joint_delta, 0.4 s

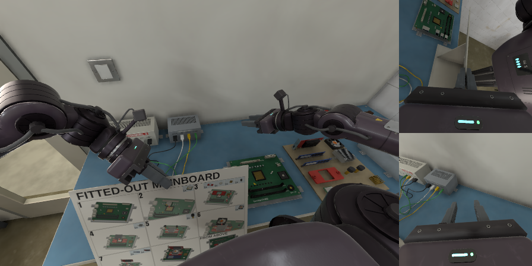R joints 77 117 -89 128 -21 3 -95, 461 -410 191, 80 22 -56, 26 -96 0, 40. L joints 89 36 -75 113 -70 44 -93, 313 -34 256, -53 -54 -65, -84 24 49, 3. Torso joints 736. Base. Head -25 46. Camera 127 -35 598, 63 -29 -72, -42 -91 0

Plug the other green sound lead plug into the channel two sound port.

R500499499498501501499500 L536456453405494526447497 B500500500
